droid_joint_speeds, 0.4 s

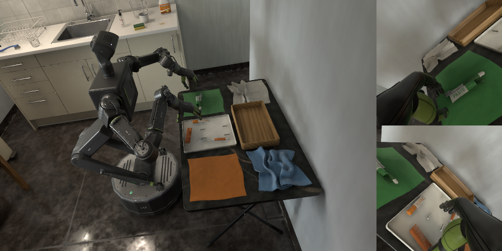R joints 65 50 -52 132 56 -96 56, 421 -160 108, 0 -1 -100, 98 20 0, 96, tips 15 -12 123, 21 106 124, 4 106 125, -13 107 122, -28 104 102. L joints 67 50 -61 134 45 -97 71, 433 167 95, 8 0 -100, -100 -1 -8, 28, tips 15 -25 125, 24 -69 126, 7 -68 125, -10 -41 66, -22 -39 60. Torso joints 254. Base. Camera 553 -1251 1029, -10 74 -66, 99 0 -15

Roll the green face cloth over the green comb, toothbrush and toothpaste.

[0.00, 0.00, 0.00, 0.00, 0.00, 0.00, 0.00, 0.00, 0.000, 0.000, 0.000, 0.000, 0.000, 0.000, 0.000, 0.000, 0.000, 0.000, 0.000, 0.000, 0.000, 0.000, 0.000, 0.04, -0.25, -0.07, -0.03, -0.08, -0.17, 0.12, 0.71, 0.000, 0.000, 0.000, 0.000, 0.000, 0.000, 0.000, 0.000, 0.000, 0.000, 0.000, 0.000, 0.000, 0.000, 0.000, 0.000, 0.005, 0.065, 0.000]
